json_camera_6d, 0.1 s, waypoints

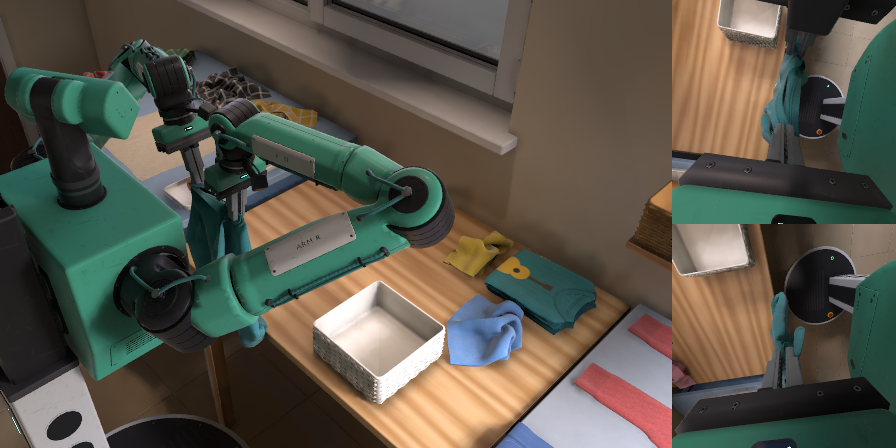R -195 -24 1277, -10 72 69, -73 42 -54, 6. L -282 -97 1336, 20 88 43, -74 42 -53, 2. Base. Camera 1114, 0 -78 -62
{"right": {"position": [-0.195, -0.024, 1.277], "rotation": [0.681, 0.555, -0.478, -0.726, 0.422, -0.543], "gripper": 0.006}, "left": {"position": [-0.282, -0.097, 1.336], "rotation": [0.649, 0.214, -0.730, -0.735, 0.424, -0.529], "gripper": 0.002}, "base": [0.000, 0.000, 0.000]}

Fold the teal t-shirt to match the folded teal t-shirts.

{"right": {"position": [-0.159, -0.027, 1.317], "rotation": [0.673, 0.559, -0.484, -0.732, 0.415, -0.540], "gripper": 0.006}, "left": {"position": [-0.243, -0.102, 1.376], "rotation": [0.645, 0.205, -0.736, -0.736, 0.423, -0.528], "gripper": 0.002}, "base": [0.000, 0.000, 0.000]}
